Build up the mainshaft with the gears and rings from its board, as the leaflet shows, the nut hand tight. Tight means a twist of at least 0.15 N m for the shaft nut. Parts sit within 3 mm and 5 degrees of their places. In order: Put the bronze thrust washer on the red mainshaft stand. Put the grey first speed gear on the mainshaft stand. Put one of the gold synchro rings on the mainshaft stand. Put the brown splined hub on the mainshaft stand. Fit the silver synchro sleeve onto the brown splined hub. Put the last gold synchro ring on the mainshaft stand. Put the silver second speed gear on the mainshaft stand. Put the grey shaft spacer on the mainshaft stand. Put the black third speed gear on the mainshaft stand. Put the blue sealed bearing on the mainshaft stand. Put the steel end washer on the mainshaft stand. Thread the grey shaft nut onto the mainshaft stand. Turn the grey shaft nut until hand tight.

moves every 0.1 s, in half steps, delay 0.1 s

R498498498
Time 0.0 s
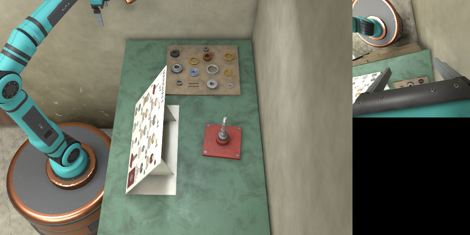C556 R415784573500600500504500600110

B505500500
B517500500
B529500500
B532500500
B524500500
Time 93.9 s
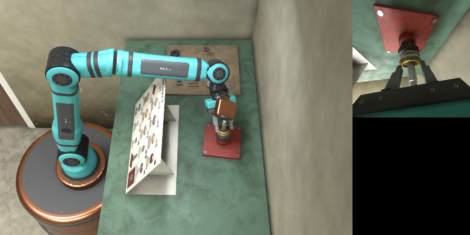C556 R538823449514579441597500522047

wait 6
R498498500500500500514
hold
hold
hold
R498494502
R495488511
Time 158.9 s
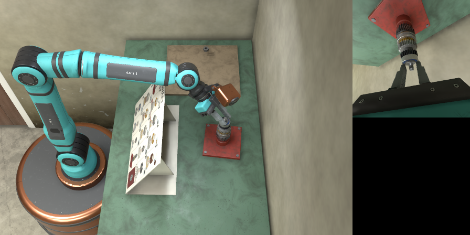C556 R540809450562569463551500586027

E538578
E553609
E564631
E568640
E566636
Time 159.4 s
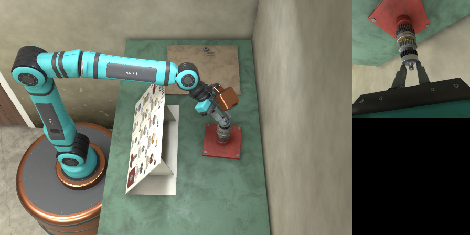C556 R540809450562569463551500586027

E557618
E543588
E525551
hold
hold
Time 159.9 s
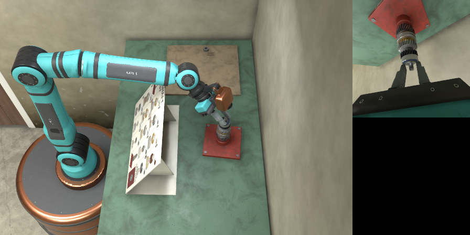C556 R540809450562569463551500586027

hold
hold
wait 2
R499500498500500500514
hold
R498500501
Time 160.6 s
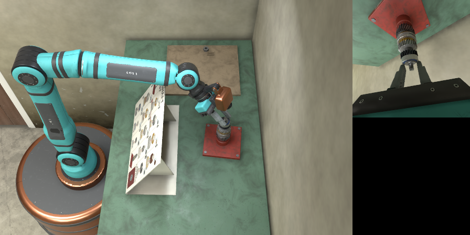C556 R540809450562569463551500586040

R498500501
R497498502
R489490504
R478476513
R462458523
R453444535500498500500
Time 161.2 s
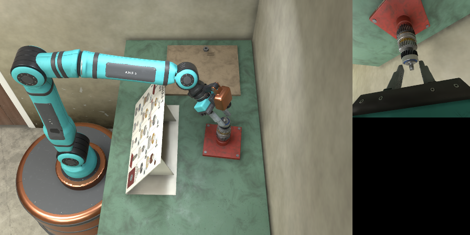C556 R538808451562569463551500586041

R457436549502486503500
R467434562503474505500
R481442568504462507500
R493450569505458509500
R497462569504456509500
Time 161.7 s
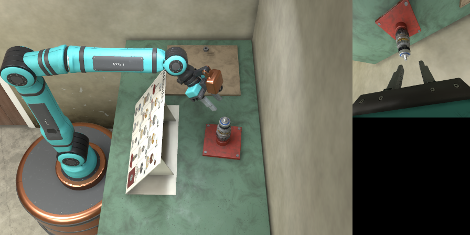C556 R531795462564571472540500592041

R502470570503454509500
R499478569503454510500
R498482566502454510500
R497488563501454510500
R497492562501454510500
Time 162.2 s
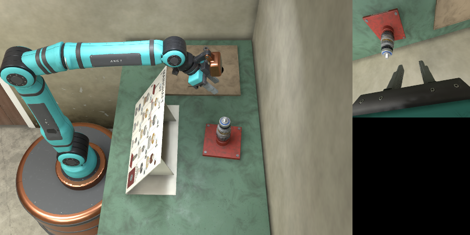C556 R531789477564576495507500600041

R496494562500454510500
R496496560499454510500
R496500558499454510500
R495502554498454510500
R496506553497454510500
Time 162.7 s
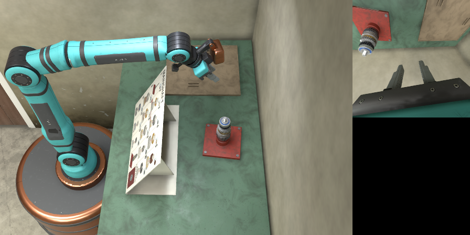C556 R530788490556581515473501596041

R495506551497454509500
R493508551496456509500
R494510551495456509500
R494510548495456509500
R494508547494454508500
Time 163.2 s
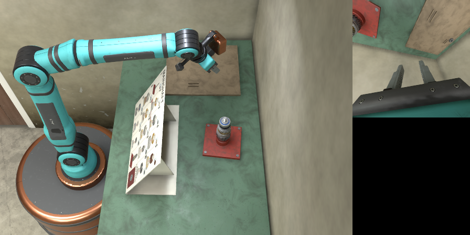C556 R529790502543586529442501582041

R492512545494454508500
R492512544493456507500
R491512544493456507500
R493514542492456506500
R494514541492454506500
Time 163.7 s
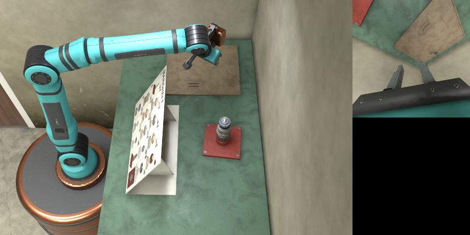C556 R528793512526589536418501558041

R493514539491456505500
R493516539491456505500
R493514540491456504500
R494516538491456503500
R494516539490456503500
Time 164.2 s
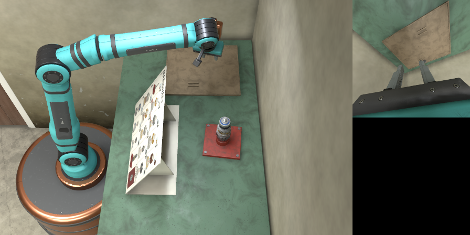C556 R527797521511593536404501527041

R494516538490454502500
R493518537490454501500
R494520536490456501500
R496520536490456500500
R495520536490456499500
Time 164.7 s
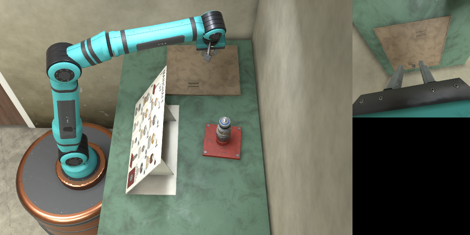C556 R526801530498595530400500492041

R495518536492456499497
R496520536493456496500
R498520537491456495500
R497522537491456495500
R497522536491456496500
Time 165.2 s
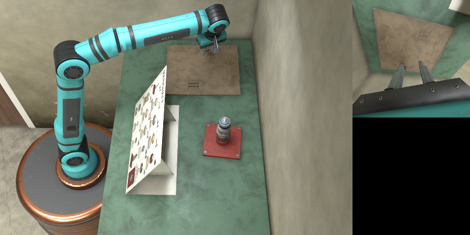C556 R526806538491597521409500459038

R497524537491456495500
R499524537491456495500
R498524538493456493500
R498526540494456492500
R500528541494456492500
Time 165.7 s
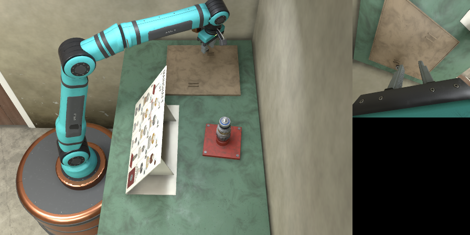C556 R526812547490599511427500431038

R500530544493456493500
R501530546494454492500
R500532549496454491500
R500534551497456490500
R500538554497456490500
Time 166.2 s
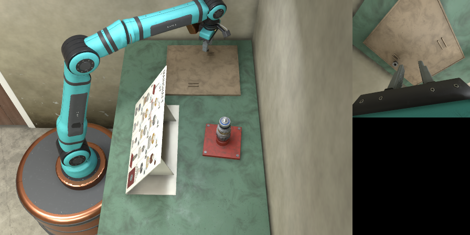C556 R526819557493600503455500411038

R501544560498456490500
R502548567499460492500
R500550568498472494500
R498544562
R498528541
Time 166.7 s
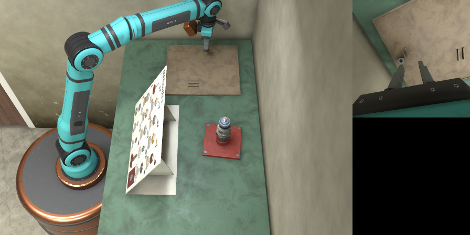C556 R527829570499600500485500401038

R499512518
hold
hold
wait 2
R497496496
hold
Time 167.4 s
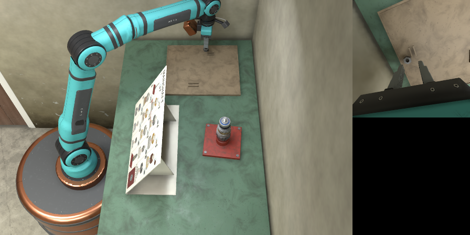C556 R527833576500600500486500401038

hold
hold
R499504508
R499512518
R499514520
R498510516
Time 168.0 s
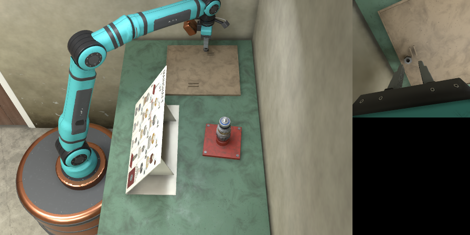C556 R527834577500600500486500401038

hold
hold
hold
hold
R498506498
R498518498
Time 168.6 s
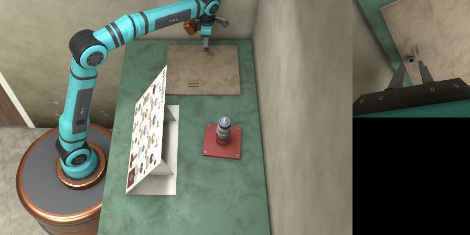C556 R527836579500600500486500401038

R498530498
R496538499
R496534499
R498526498
R498518498
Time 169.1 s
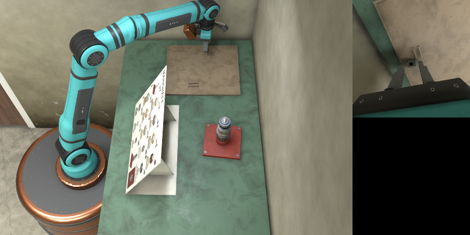C556 R527843579500600500486500401038

R498512498
hold
hold
hold
R500496498500500500462
hold
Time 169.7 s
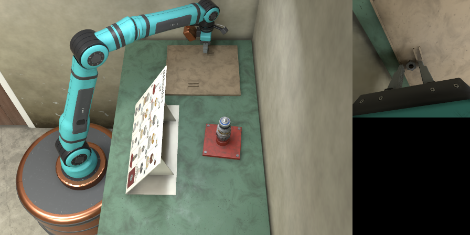C556 R527846579500600500486500401038

hold
R498498498
hold
R498496498
R498492498
R498484498
R498472498
R498462498
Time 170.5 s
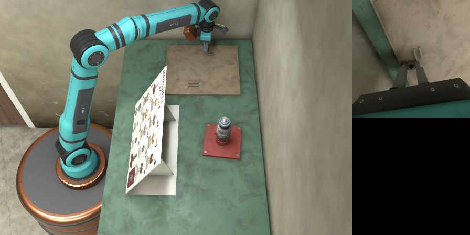C556 R527845579500600500486499401024

R498458498
R498462498
R498470498
R498480498
hold
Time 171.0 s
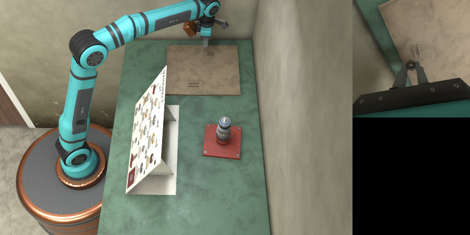C556 R527838579500600500486500401024

hold
hold
R500490486502502500500
R502482469502506500500
R504470441500514500500
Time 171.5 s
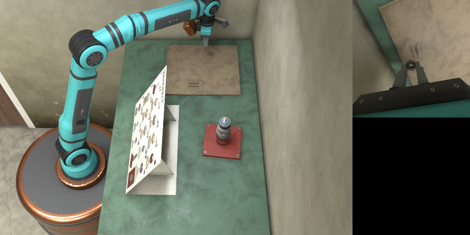C556 R527836578500600500486500401024

R504458418500520498500
R506448395500528498500
R508442384500536500500
R510442378500542500500
R509444377498544501500
